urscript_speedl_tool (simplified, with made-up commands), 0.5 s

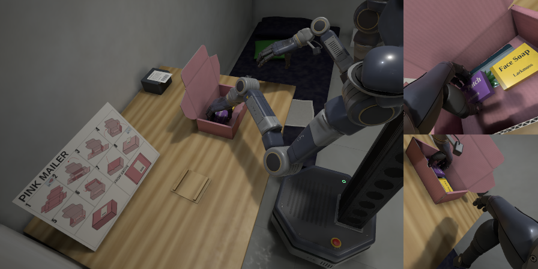R 232 702 969, -31 94 14, -95 -30 -11, 96, tips 15 -20 118, 21 113 119, 4 114 120, -13 114 117, -28 112 97. L -22 803 773, -6 100 -4, 91 3 -42, 51, tips 15 -16 124, 21 -81 125, 4 -82 125, -13 -82 122, -27 -77 109. Base. Camera 1613, -10 76 65, 99 14 0

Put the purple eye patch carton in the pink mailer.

right: speedl(in_tool([-0.028, 0.075, 0.011, -0.07, 0.00, -0.57]), a=5)
right: rq_move(15)
right: set_thumb([0.000, 0.033, 0.012])
right: set_index([0.000, -0.033, 0.013])
right: set_middle([0.000, -0.033, 0.011])
right: set_ring([0.000, -0.036, 0.010])
right: set_little([0.002, -0.030, 0.017])
left: speedl(in_tool([0.000, -0.002, -0.007, 0.00, 0.00, 0.00]), a=5)
left: rq_move(107)
left: set_thumb([0.000, 0.040, 0.006])
left: set_index([0.001, -0.029, 0.002])
left: set_middle([0.000, -0.016, 0.003])
left: set_ring([-0.001, -0.011, -0.001])
left: set_little([0.000, -0.006, 0.000])
set_base([0.000, 0.000, 0.000])
